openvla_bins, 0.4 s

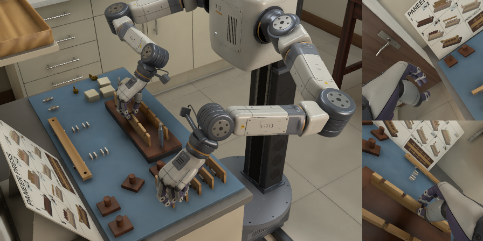R -173 -21 1475, -3 77 63, -85 31 -42, 2, tips 15 39 125, 24 57 126, 7 56 126, -10 42 56, -22 42 51. L -14 185 1053, 3 80 61, 86 -34 39, 20, tips 15 -29 124, 24 -64 125, 6 -64 125, -9 -40 66, -21 -39 60. Base. Camera 1758, -3 -80 -60

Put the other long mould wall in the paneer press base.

127 132 134 119 131 126 0 128 128 128 128 128 128 128 128 128 128 128 128 128 128 128 128 128 128 128 128 128 54 128 128 128 128 128 128 128 128 128 128 128 128 128 128 128 128 128 128
